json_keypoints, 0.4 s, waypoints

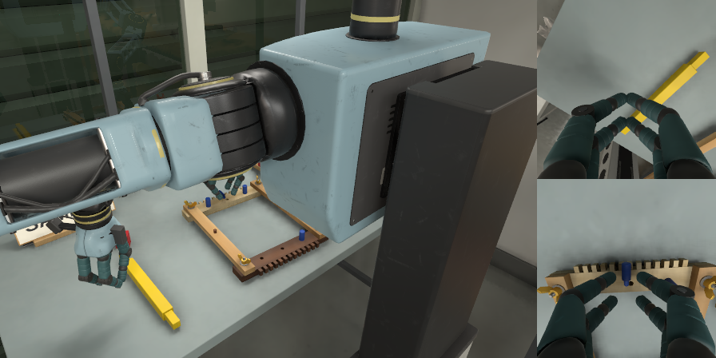R 532 -67 49, 0 0 -100, -15 -99 0, 25, tips 19 -21 131, 19 21 131, -19 21 131, -19 -21 131. L 335 325 107, 0 -1 -100, 64 -77 1, 0, tips 19 6 131, 19 -7 131, -19 -7 130, -19 6 130. Base. Camera -270 458 641, 65 -56 -50, -65 -76 1
{"right": {"points": [532.1, -67.1, 169.2, 535.0, -44.2, 49.3, 528.3, -89.1, 49.1], "thumb": [18.7, -20.8, 130.9], "index": [18.6, 20.9, 131.4], "middle": [-18.6, 20.8, 130.9], "ring": [-18.6, -20.8, 131.0]}, "left": {"points": [334.5, 325.3, 227.0, 341.3, 317.0, 107.1, 328.6, 332.4, 107.0], "thumb": [19.0, 6.3, 130.6], "index": [18.6, -6.8, 130.6], "middle": [-18.6, -6.7, 130.4], "ring": [-18.6, 6.4, 130.4]}, "base": [0.0, 0.0, 0.000]}

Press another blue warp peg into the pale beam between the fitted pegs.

{"right": {"points": [532.3, -67.2, 151.5, 535.3, -44.2, 31.6, 528.7, -89.3, 31.4], "thumb": [18.7, -21.0, 130.8], "index": [18.6, 20.8, 131.5], "middle": [-18.6, 21.4, 130.9], "ring": [-18.6, -21.3, 130.9]}, "left": {"points": [334.6, 325.4, 226.9, 341.4, 317.1, 107.0, 328.6, 332.5, 106.9], "thumb": [19.0, 4.2, 129.4], "index": [18.6, -3.2, 129.2], "middle": [-18.6, -3.6, 128.9], "ring": [-18.6, 3.3, 129.0]}, "base": [0.0, 0.1, 0.000]}
